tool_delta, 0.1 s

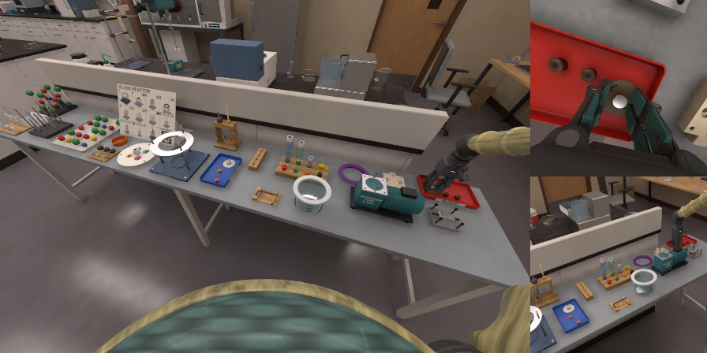R 773 667 583, 0 100 0, -94 0 33, 37. Base. Head 0 46. Camera 694, 0 72 70, 100 0 0

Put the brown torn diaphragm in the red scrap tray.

R500500500500500500499 B500500500
